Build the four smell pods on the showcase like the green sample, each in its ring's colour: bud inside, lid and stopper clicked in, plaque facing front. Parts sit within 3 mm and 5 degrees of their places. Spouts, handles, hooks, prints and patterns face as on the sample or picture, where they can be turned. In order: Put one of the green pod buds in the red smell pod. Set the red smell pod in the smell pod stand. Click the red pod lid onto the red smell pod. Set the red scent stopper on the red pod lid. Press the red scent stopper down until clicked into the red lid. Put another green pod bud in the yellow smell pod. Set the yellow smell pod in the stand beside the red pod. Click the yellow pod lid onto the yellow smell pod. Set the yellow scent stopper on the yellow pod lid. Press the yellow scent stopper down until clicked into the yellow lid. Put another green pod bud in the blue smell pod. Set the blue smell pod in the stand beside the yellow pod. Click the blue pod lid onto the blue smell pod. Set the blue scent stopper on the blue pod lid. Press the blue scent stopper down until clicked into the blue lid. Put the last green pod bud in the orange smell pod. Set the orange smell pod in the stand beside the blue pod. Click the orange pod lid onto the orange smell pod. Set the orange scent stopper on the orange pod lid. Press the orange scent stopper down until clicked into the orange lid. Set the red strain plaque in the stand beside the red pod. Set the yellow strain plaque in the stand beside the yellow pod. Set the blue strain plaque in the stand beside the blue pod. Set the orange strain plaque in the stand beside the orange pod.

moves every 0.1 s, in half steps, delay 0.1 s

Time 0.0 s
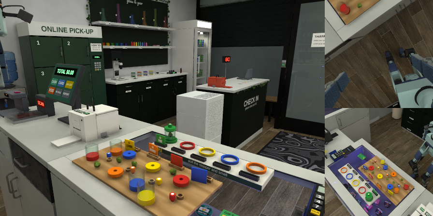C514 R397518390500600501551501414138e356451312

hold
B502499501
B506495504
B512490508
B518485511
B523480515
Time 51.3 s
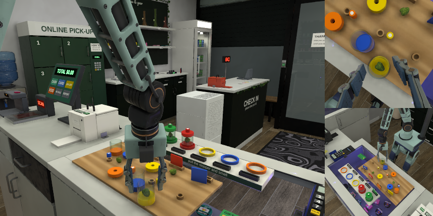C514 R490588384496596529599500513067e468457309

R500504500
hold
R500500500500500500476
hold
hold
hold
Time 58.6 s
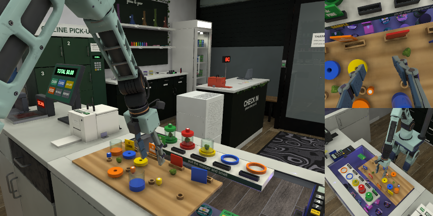C514 R492588426518596524580500440067e462465343

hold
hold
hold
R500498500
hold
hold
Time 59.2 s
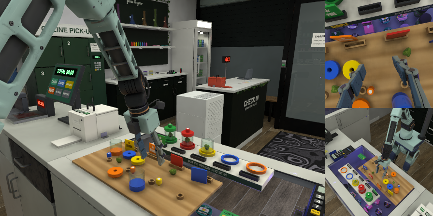C514 R492588426517596523580500440067e462465343

hold
R494492506500498500500
R488484512500492500500
R482486517500480500500
R479494520500468500500
R478502522500462500500
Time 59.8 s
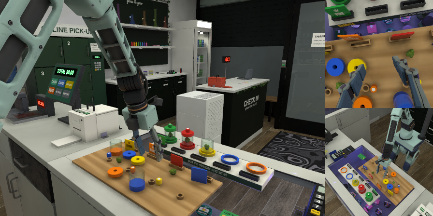C514 R489585428515596525586500448067e463465343

R477504523500462500500
R475504522502464501500
R476504521502464501500
R479504520500464500500
R478506522500464500500
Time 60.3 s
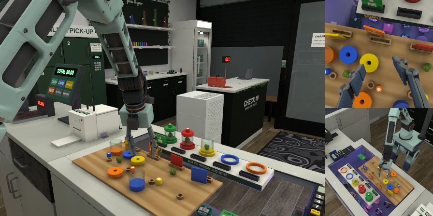C514 R482586434506596529598500481067e470468343

R479506520500466500500
R482504515500470500500
R489502510500484500500
hold
hold
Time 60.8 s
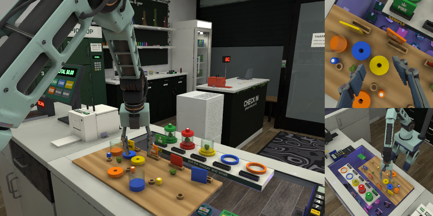C514 R478587438499596529600500505067e474471345

R501500498502500501500
hold
hold
R497508501
R498518499
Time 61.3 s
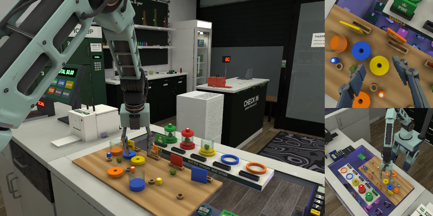C514 R478587438498595530600500505067e474471345

R498526499
R498528499
R498524499
R500518500
hold
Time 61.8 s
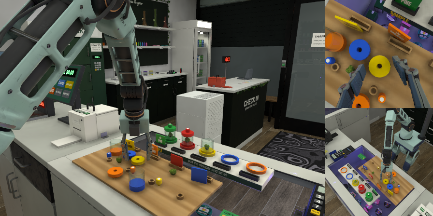C514 R478594438498596530600500505067e475474347

hold
R500500500498498499474
hold
R500500500500500500500
hold
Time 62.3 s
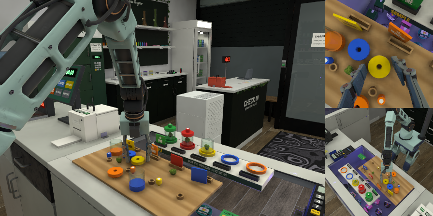C514 R478594438499596529600500506052e475474348

hold
hold
hold
hold
R500486500
R504470500500502500500
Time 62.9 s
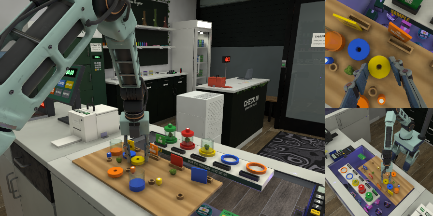C514 R478594438499596529600500505051e475473347

R521450503500510500500
R541438509500518500500
R569442514499524502500
R593454516500530500500
R607472520500532500500
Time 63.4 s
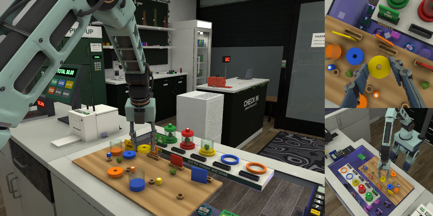C514 R489580440502596529600500491051e475471344

R609480521500532500500e529528513
R609484521501530498500
R611484520501530498500
R611484520501532498500
R610486519501532498500
